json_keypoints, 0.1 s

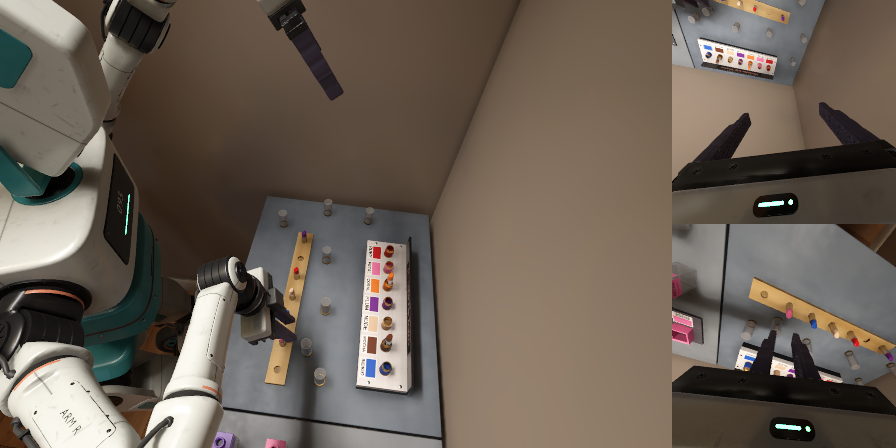R 401 -209 108, 35 -4 -94, 11 99 0, 29. L 533 39 550, 50 0 -87, 0 100 0, 128. Base. Camera 383 -514 858, 21 58 -79, 96 -28 5
{"right": {"points": [359.2, -204.3, 220.2, 398.8, -233.3, 108.0, 404.2, -184.8, 107.9]}, "left": {"points": [472.5, 39.2, 653.5, 532.6, 112.9, 549.3, 532.7, -35.1, 549.9]}, "base": [0.0, 0.0, 0.000]}

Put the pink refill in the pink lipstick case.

{"right": {"points": [345.1, -199.7, 196.7, 383.5, -228.3, 84.0, 388.8, -179.8, 84.0]}, "left": {"points": [472.8, 39.1, 653.3, 532.9, 112.8, 549.3, 532.9, -35.2, 549.8]}}
